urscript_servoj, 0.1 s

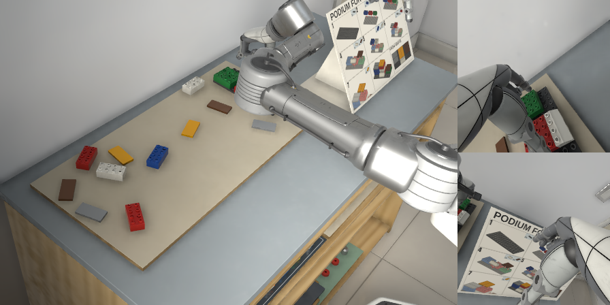R joints 83 60 -40 101 -109 100 -128, 610 -178 299, 0 0 -100, 100 0 0, 104, tips 9 -10 133, 25 112 135, 7 113 135, -11 113 131. L joints 84 39 -80 86 54 -78 88, 794 104 90, 0 0 -100, -96 -29 0, 72, tips 9 9 133, 17 -112 134, 7 -47 80, -11 -43 72. Torso joints 574. Base. Camera -295 985 979, 60 -45 -66, -54 -84 9
servoj([1.4552, 1.0530, -0.7028, 1.7614, -1.8952, 1.7433, -2.2353]) # right
rq_move(0) # right
set_thumb([0.009, -0.010, 0.133]) # right
set_index([0.025, 0.112, 0.135]) # right
set_middle([0.007, 0.113, 0.135]) # right
set_ring([-0.011, 0.113, 0.131]) # right
servoj([1.4739, 0.6758, -1.4043, 1.5008, 0.9456, -1.3569, 1.5291]) # left
rq_move(77) # left
set_thumb([0.009, 0.009, 0.133]) # left
set_index([0.017, -0.112, 0.134]) # left
set_middle([0.007, -0.047, 0.080]) # left
set_ring([-0.011, -0.043, 0.072]) # left
set_torso([0.574])
set_base([0.000, 0.000, 0.0000])

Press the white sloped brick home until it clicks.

servoj([1.4723, 0.6785, -1.4036, 1.5179, 0.9425, -1.3630, 1.5369]) # left
rq_move(76) # left
set_thumb([0.009, 0.010, 0.133]) # left
set_index([0.016, -0.109, 0.135]) # left
